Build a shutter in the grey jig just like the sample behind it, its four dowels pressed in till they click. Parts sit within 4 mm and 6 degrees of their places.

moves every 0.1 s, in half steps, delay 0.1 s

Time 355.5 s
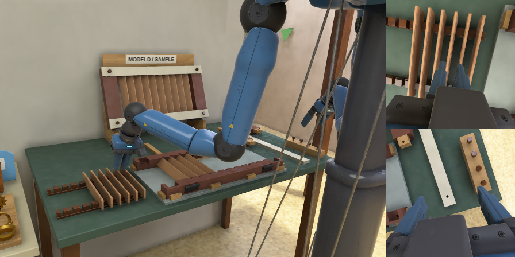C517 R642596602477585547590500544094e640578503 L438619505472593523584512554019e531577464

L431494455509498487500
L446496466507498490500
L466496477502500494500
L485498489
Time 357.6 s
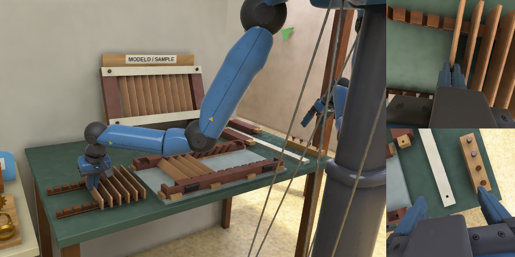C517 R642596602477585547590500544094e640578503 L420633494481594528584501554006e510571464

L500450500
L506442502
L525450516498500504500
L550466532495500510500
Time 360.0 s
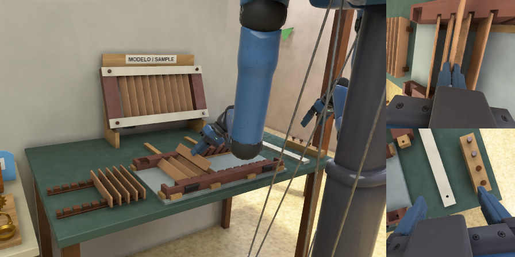C517 R642596602477585547590500543094e640578503 L509620551434575498567560544006e544577472

L578500550491500511500
L571500546493500512500
L552506534495500508500
L531512520496500504500
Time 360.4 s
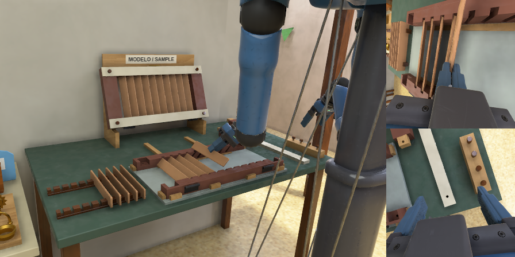C517 R642596602477585547590500543094e640578503 L526620562427568493560569540006e551573489

L513510509
hold
hold
hold
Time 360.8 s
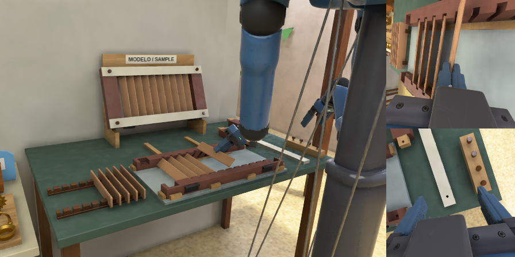C517 R642596602477585547590500543094e640578503 L530622565426566492559571539006e553570494

hold
hold
L496506496
L491510491
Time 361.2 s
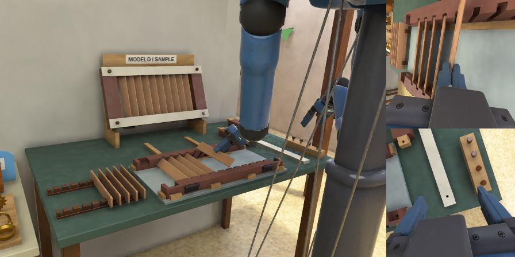C517 R642596602477585547590500543094e640578503 L530622565426566492559571539006e553570494

L487512491
L487514491502502500500
L487518489
L483520489500500500500
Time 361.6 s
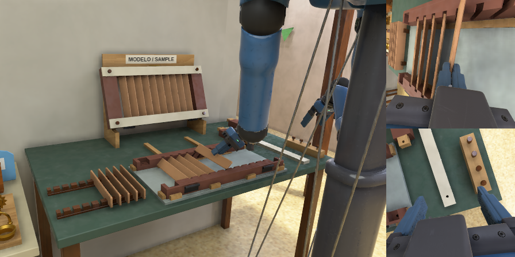C517 R642596602477585547590500544094e640578503 L528625563426566492559571539006e552571491

L481522487
L479524486
L479524486
L483520487
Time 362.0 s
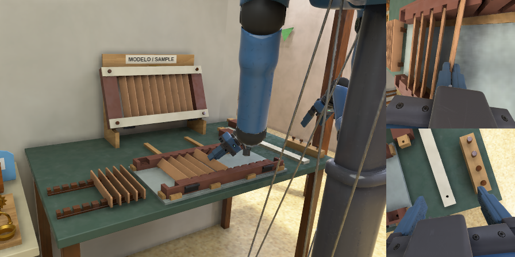C517 R642596602477585547590500544094e640578503 L524630560426566492559571539006e550573489

L491512491
hold
hold
hold
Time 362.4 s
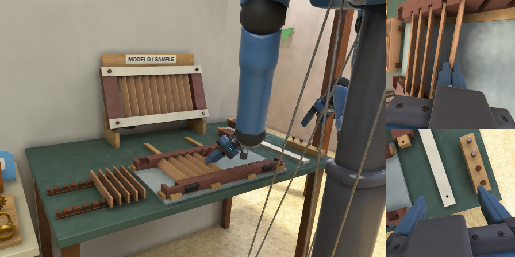C517 R642596602477585547590500543094e640578503 L522633559426566492559571539006e549573488

L496504498500500500513
hold
hold
hold
hold
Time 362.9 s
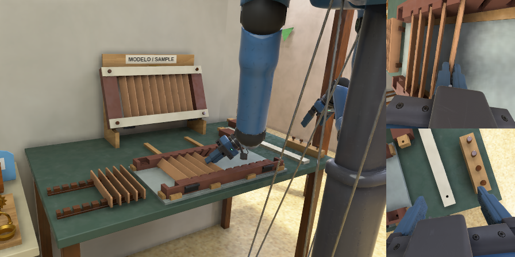C517 R642596602477585547590500544094e640578503 L521633558425566492559571538015e549573488

hold
L504496502
L517480509
L527464516
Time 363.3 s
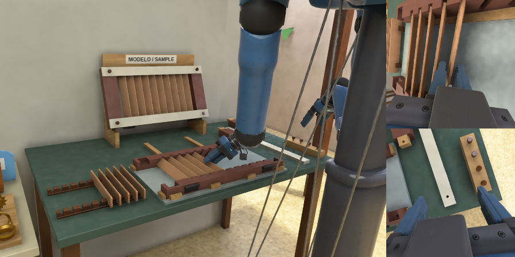C517 R642596602477585547590500544094e640578503 L522632559425566492559571539019e549573487

L517452513502500496500
L498450500504500494500
L460468473505500490500
L426488450507500488500
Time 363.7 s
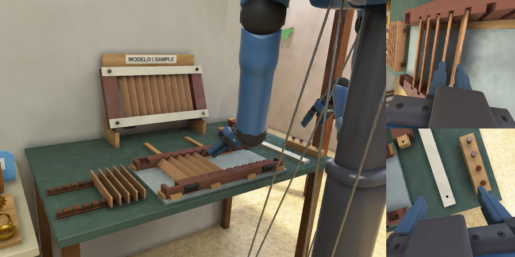C517 R642596602477585547590500543094e640578503 L523622560428569494562568540019e550573487

L412498441509500489500
L410498441509500489500
L412498443509500487500
L414496445509500487500
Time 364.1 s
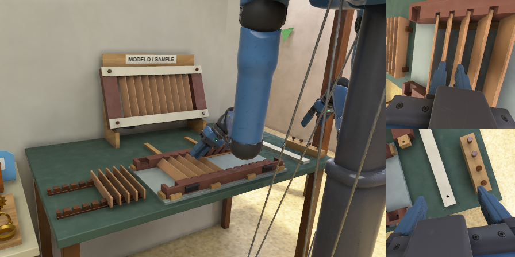C517 R642596602477585547590500544094e640578503 L504622547436576499568558544019e544577470

L414496443507500488500
L414496443507500488500
L412496443509500489500
L412498443509500489500
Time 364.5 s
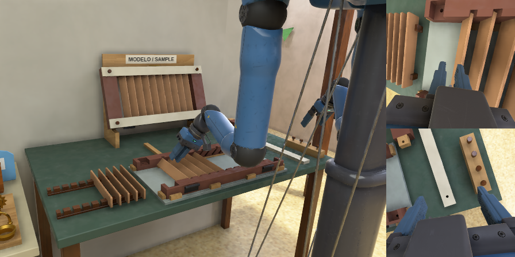C517 R642596602477585547590500544094e640578503 L484621535444583504574548547019e544578458

L414498443509500489500
L414496443509498489500
L412496443507498488500
L412496445507500488500
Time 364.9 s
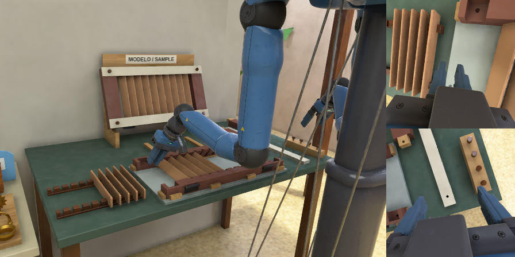C517 R642596602477585547590500544094e640578503 L465620522452587510578537551019e546578456

L412496445509500487500
L412496443509500487500
L412496443507500488500
L414494443507500488500
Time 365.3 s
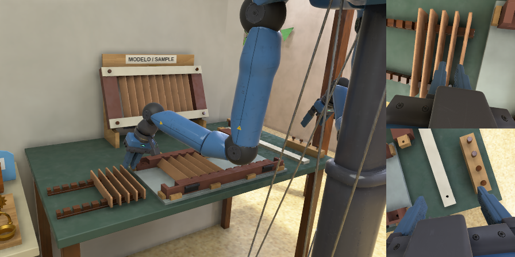C517 R642596602477585547590500544094e640578503 L445619509461591516581525552019e539578461

L414494443507500487500
L414494443507500487500
L414494445507498488500
L414496443507498488500
